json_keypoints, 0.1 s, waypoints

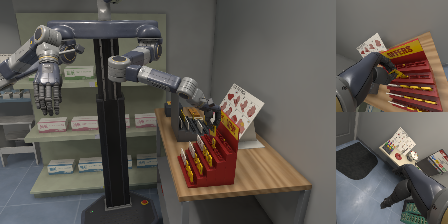R 532 -193 414, 0 0 -100, 100 0 0, 96, tips 15 -12 123, 21 106 124, 4 106 125, -13 107 122, -28 104 102. L 456 410 241, -6 13 -99, 33 -93 -14, 1, tips 16 -39 124, 24 -55 125, 7 -54 125, -10 -43 56, -22 -42 51. Base. Camera 1415 -47 700, -91 24 -35, 25 97 1
{"right": {"points": [532.4, -193.4, 534.1, 474.1, -193.2, 414.3, 590.1, -193.3, 414.0], "thumb": [14.9, -12.0, 123.1], "index": [21.1, 105.6, 124.2], "middle": [3.9, 106.3, 125.3], "ring": [-12.6, 106.7, 121.6], "little": [-28.2, 104.4, 102.2]}, "left": {"points": [463.6, 394.7, 359.9, 459.3, 400.2, 239.6, 452.5, 419.3, 242.5], "thumb": [15.6, -39.2, 123.9], "index": [24.1, -54.9, 125.1], "middle": [6.6, -54.5, 125.2], "ring": [-10.0, -43.2, 55.6], "little": [-22.0, -42.1, 51.0]}, "base": [0.0, 0.0, 0.000]}

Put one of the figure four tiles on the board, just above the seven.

{"right": {"points": [532.3, -193.2, 534.7, 474.1, -193.1, 414.9, 590.1, -193.1, 414.6]}, "left": {"points": [476.1, 395.7, 350.4, 473.6, 401.7, 230.2, 469.4, 421.0, 232.9], "thumb": [17.1, -49.9, 120.0], "index": [22.9, -49.7, 123.1], "middle": [6.1, -49.2, 122.7], "ring": [-10.1, -43.4, 55.3], "little": [-21.2, -41.1, 51.0]}, "base": [0.0, 0.4, -0.001]}
